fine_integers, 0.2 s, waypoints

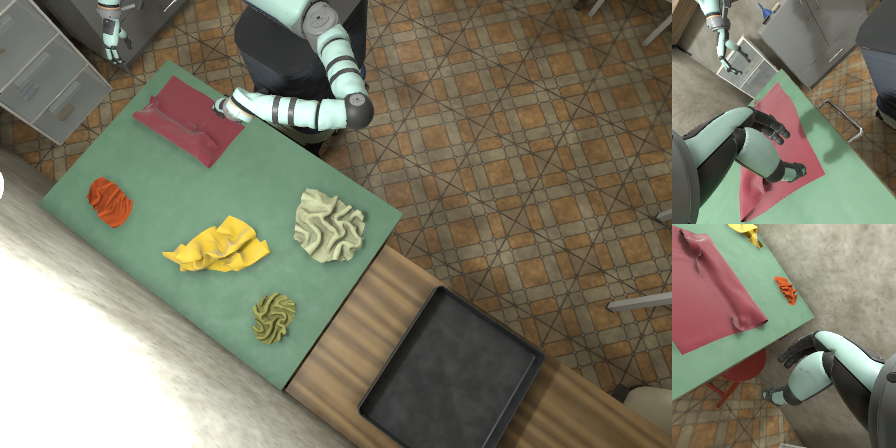R 532 -249 95, 0 0 -100, 96 26 0, 40, tips 12 13 105, 18 65 106, 4 66 105. L 504 119 49, 0 -1 -100, -9 100 -1, 40, tips 13 -13 105, 18 -66 105, 3 -66 105. Base. Camera 839 747 1245, -20 -15 -97, -57 82 -1
53225,-24864,9452,19047,24958,27,3979,1247,1336,10471,1764,6537,10585,376,6613,10519,50416,11923,4921,-1424,31379,-115,4011,1265,-1289,10457,1793,-6564,10517,326,-6557,10550,0,0,0

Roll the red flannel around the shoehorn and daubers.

53208,-24870,9453,19050,24960,37,4026,1263,1330,10476,1760,6535,10587,379,6612,10518,50339,12701,4411,-114,31409,-97,4028,1278,-1271,10458,1790,-6568,10515,329,-6562,10546,-6,-12,0
